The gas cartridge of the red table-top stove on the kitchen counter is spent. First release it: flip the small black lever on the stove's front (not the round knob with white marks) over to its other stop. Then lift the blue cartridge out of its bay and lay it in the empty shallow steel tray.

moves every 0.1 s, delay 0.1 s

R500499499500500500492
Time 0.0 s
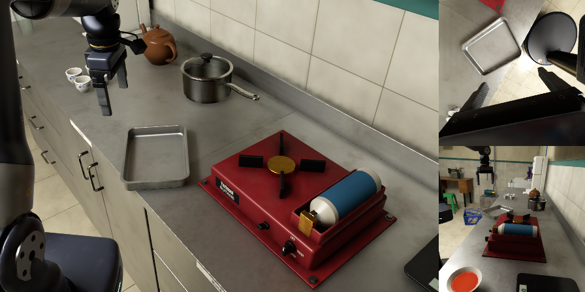C538 R440624452500600500489500401110e429530375

R506502494500498500500
R517505487500495499485
R528508480501492498500
R535510475501489498482
R538511473501488497500
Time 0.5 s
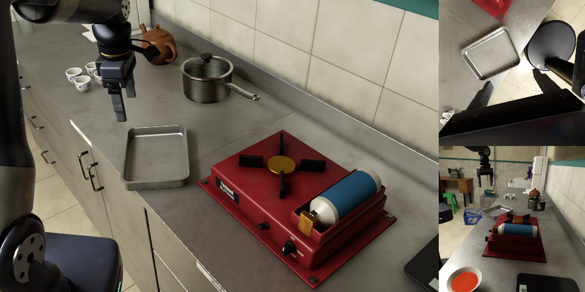C538 R449627446502600501499501400085e431529372

R540512472501488497482
R541512471501488497500
R541512471500488497482
R540512471500488497500
R540513471501487496482
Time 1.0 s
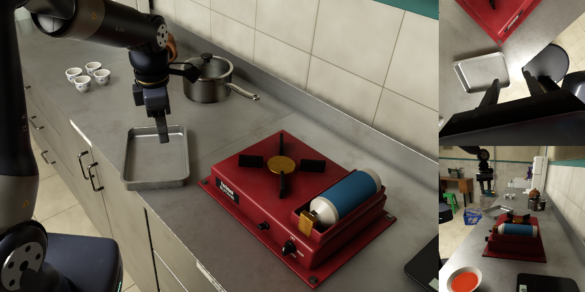C538 R471634431506600503522502402049e437527366

R540512471501487496500
R540512472501488497482
R540512472501488497500
R539512472500487497480
R538513473500486496500
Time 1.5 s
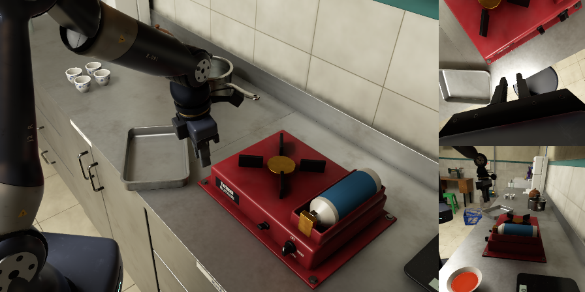C538 R494641416510599508545502411017e444528363

R534513476501485496487
R532516478501488497500
R532521477500493498500
R530526478500497498500
R527529480
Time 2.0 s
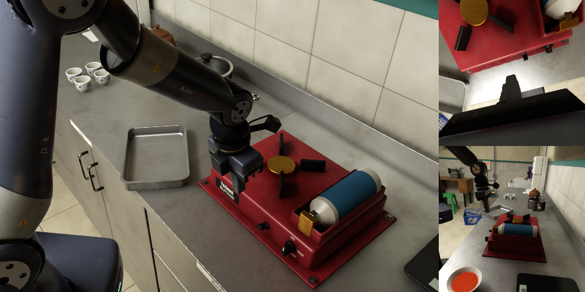C538 R513651403513599511562500422000e456531362

R520526485
R513520490500500500500
R507513494
hold
hold
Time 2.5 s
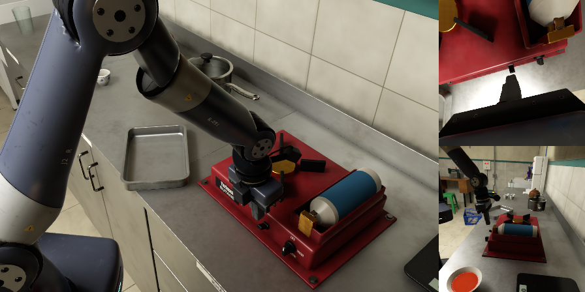C538 R521663397513599511563500422000e468538364

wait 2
R499499499
hold
R499498498
hold
R499499499
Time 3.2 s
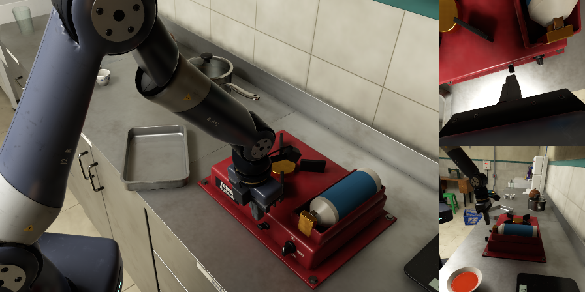C538 R521662397513599511563500422000e468538364

hold
R499502499
R500512500
R501521500
R501521500
R500516499
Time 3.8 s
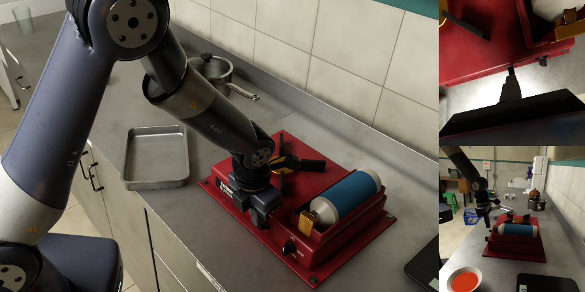C538 R522669398513599511563500422000e473542366

R500514499
R500512500
R500507500
hold
hold
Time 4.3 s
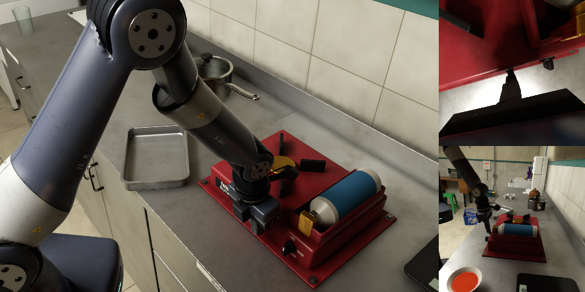C538 R522675398513599511563500422000e475545368

hold
R499485499
R499470498500500500528
R500460496
R502454496500500500540
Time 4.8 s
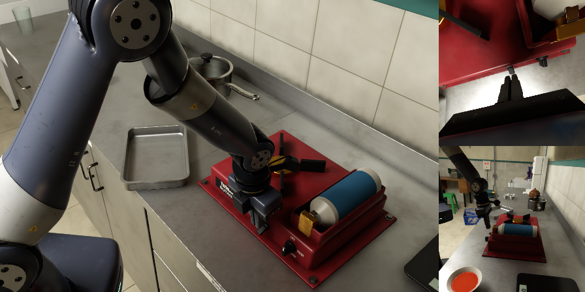C538 R522664397513598511563500422012e469539364

R508451496500500500540
R515453497500500500540
R527463501500500500540
R539474504500500500540
R547487506500500500537
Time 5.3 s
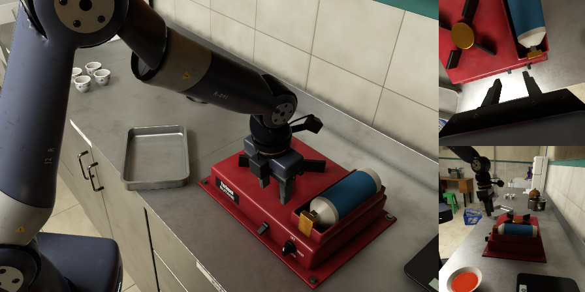C538 R531643397514598511563500422052e463533358

R549495508500500500533
R550499508
R549502508500500500517
R542511509
R533520508
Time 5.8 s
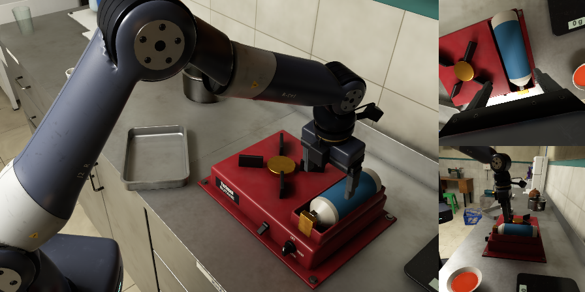C538 R558642402513599511563500422092e479545363

R521523506
R510519504
R503510502
R500502500
hold
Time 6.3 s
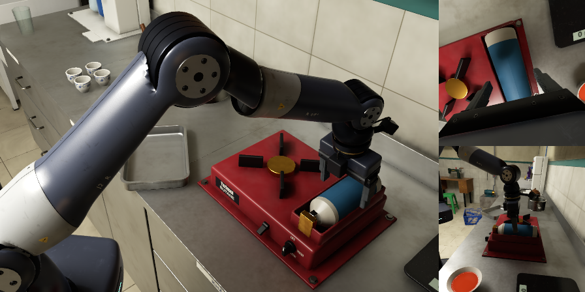C538 R566651405513599511563500422092e489557366

hold
R499505499500500499494
R499510499500500499488
R499511500
R499510500
R499506499
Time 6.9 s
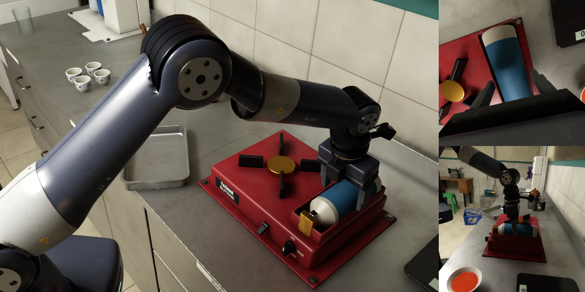C538 R566655405514598511563500422080e490558367

hold
hold
R499499499500500500460
R499499499500500500460
R499499499500500500460
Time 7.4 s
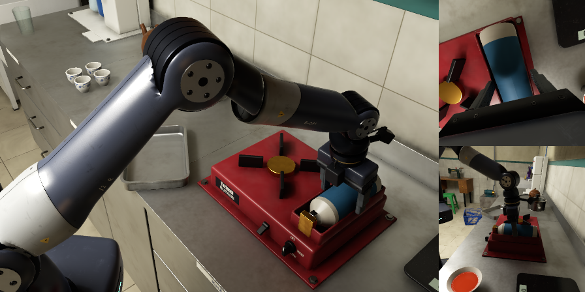C538 R566657405514598511563500422074e490559367

R498499499500500500460
R498499499500500500490
R499499500500500500490
R499499500500500500490
hold
R499499499
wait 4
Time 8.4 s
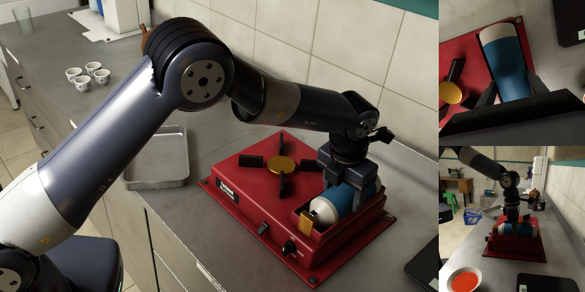C538 R566657405514598511563500422065e490559367

R499484499
R497470500500499500500
R490461505501496500500
R480461511500493500500
R469473517500490500500
R461489522500487500500
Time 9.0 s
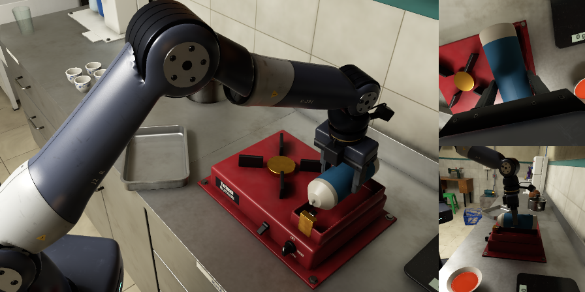C538 R562643407513599511567500426065e484551366

R457498524500488500500
R455499526501489500500
R453499527501490500500
R453499527500490500500
R453499526500490500500
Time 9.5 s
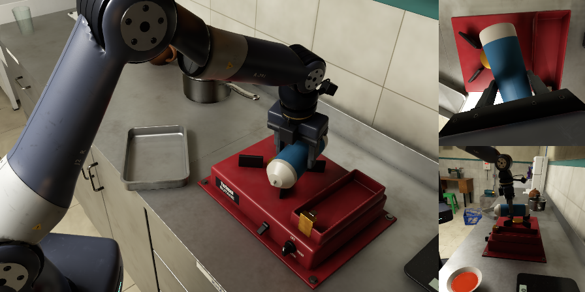C538 R539641421510598514581500442065e471542370

R454499526500490500500
R454499526500489501500
R453499527501489501500
R454499526501490500500
R454499526500490500500
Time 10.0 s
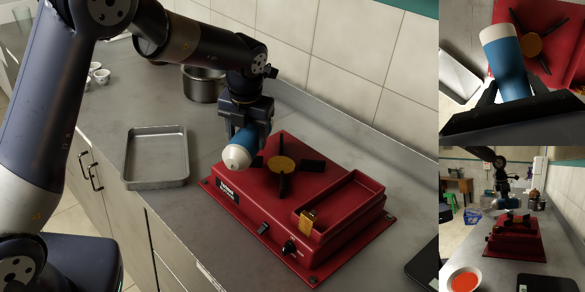C538 R511641437507598516592500461065e457537375

R454499526500490500500
R454500526501489500500
R453501526501488500500
R454503526500487500500
R457508525500488501500
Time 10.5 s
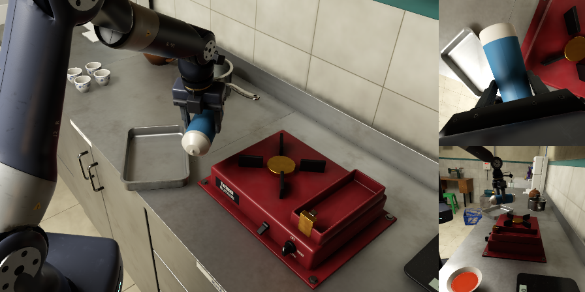C538 R485642452504598517598499481065e448537381

R458514524500488501500
R461520522501490500500
R463525521501491500500
R466529519500492500500
R472529516500492500500
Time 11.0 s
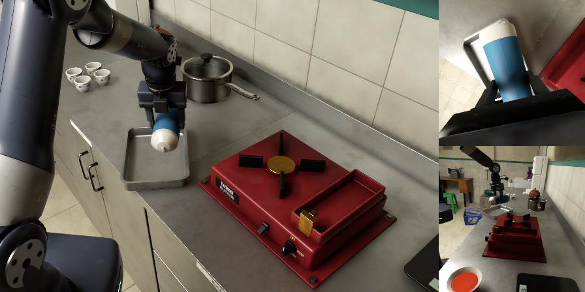C538 R465652464500599517600500500065e442541391

R479525511501493501500
R487517507501495501500
R494508503
hold
hold
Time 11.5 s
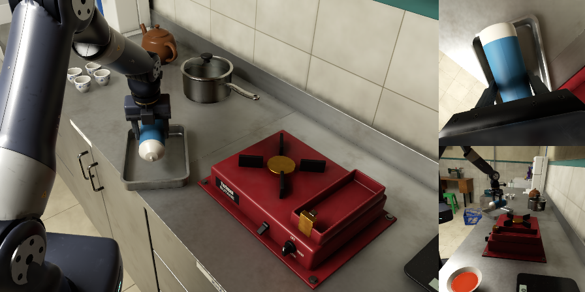C538 R455664470498599517599500511065e440548399

hold
hold
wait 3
R500509499
R500519499
R500520499
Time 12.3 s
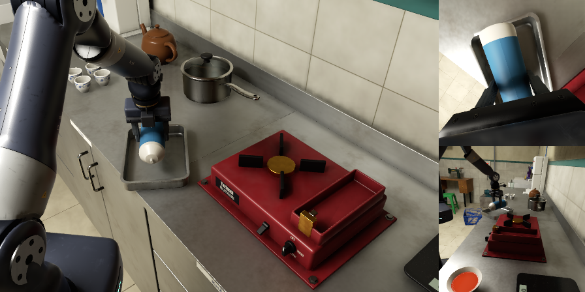C538 R455667469498599517599501511065e440549400

R500515499
R500510499
R500507498
R500505499
R500505499
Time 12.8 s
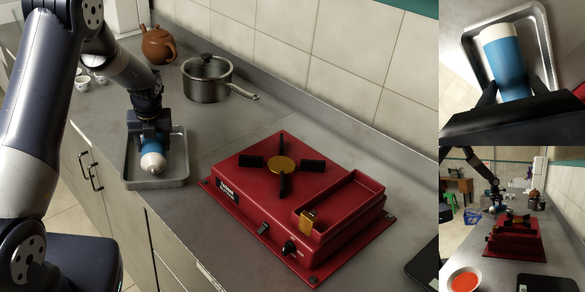C538 R455675469498599517599501511065e441553404

hold
R500500499
hold
hold
R500498499
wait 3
R500499499500500500513
hold
R500500499
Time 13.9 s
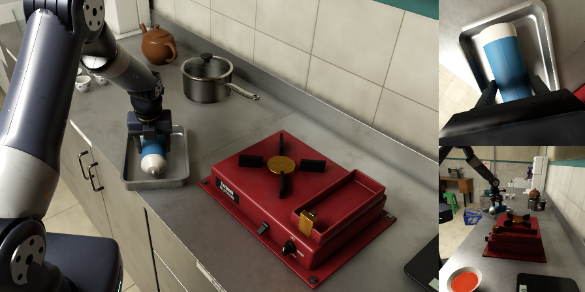C538 R455676469498599517599501511075e442554405

hold
R500495499
R500485496
R500473494500500499509
R501463493
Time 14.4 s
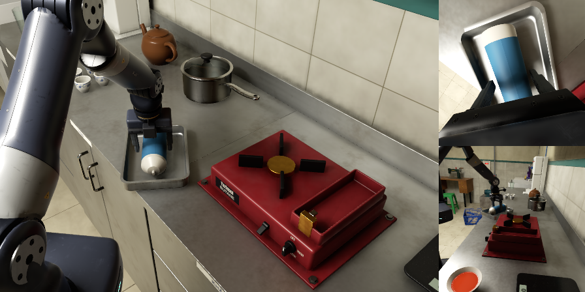C538 R455673469498599517599501511078e441552403

R501457493500500500518
R501455494
R500458496500500500514
R500464497
R500474497
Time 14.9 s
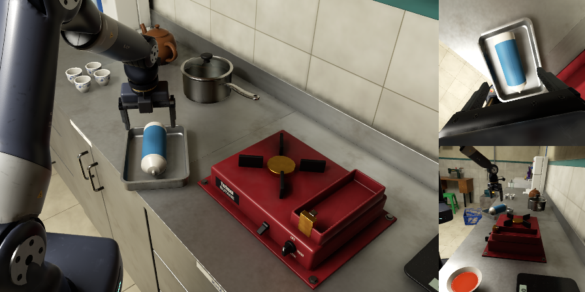C538 R455649466499598517599500510109e438539389

R500487498
hold
R500500499
hold
hold
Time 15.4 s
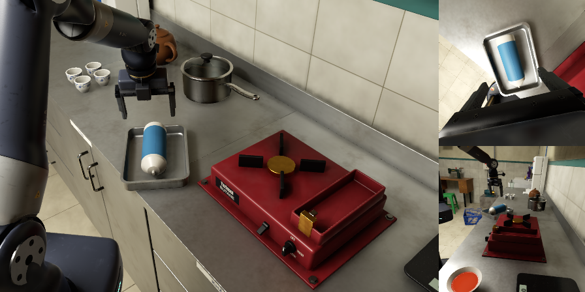C538 R455644466498599517599500510110e437538388

hold
hold
hold
hold
hold
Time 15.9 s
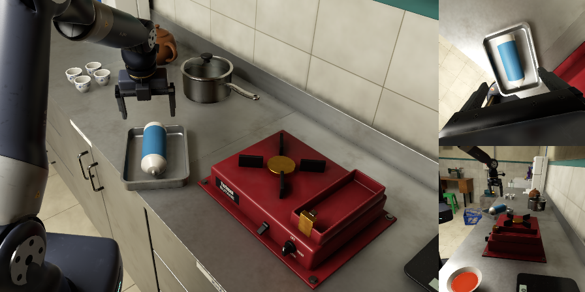C538 R455644466498599517599500510110e437538388

done
